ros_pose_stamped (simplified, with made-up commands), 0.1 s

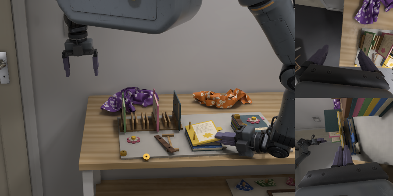R 394 -120 53, 8 98 -16, 12 -17 -98, 6. L 318 397 227, 7 -2 -100, 46 -89 5, 94. Base. Camera -886 -515 731, 82 43 -38, 47 -88 1
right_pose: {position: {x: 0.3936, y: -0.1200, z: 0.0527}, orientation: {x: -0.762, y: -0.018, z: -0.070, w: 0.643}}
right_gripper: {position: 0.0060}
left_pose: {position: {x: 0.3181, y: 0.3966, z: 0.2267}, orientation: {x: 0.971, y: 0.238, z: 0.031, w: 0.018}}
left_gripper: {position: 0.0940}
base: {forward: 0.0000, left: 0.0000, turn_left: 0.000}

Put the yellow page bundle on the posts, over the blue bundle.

right_pose: {position: {x: 0.3937, y: -0.1199, z: 0.0528}, orientation: {x: -0.763, y: -0.018, z: -0.070, w: 0.642}}
right_gripper: {position: 0.0190}
base: {forward: 0.0000, left: 0.0002, turn_left: 0.000}
